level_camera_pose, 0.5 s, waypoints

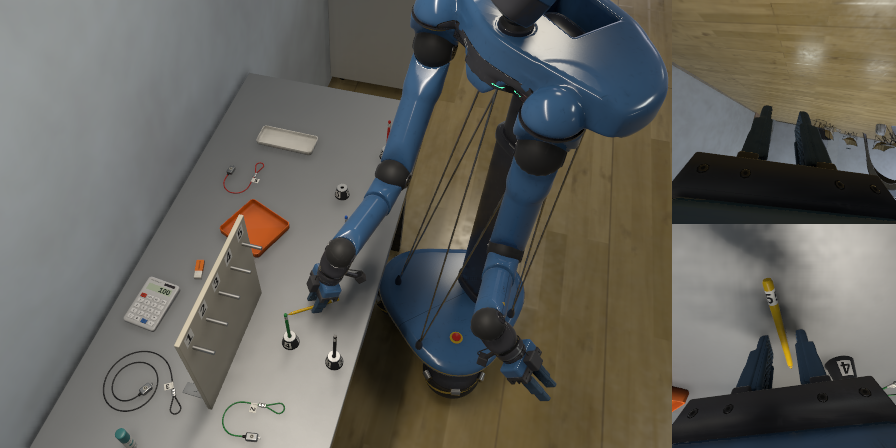R -89 1453 816, -32 94 -11, 32 0 -95, 30. L 463 1380 538, 65 61 -46, 54 6 84, 30. Base. Camera 1476, -2 80 60, 100 2 0
R478863454468594489532500405030 L616845384565561454554506584030 B500500500

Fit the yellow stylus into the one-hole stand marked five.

R478865454467594489532500405000
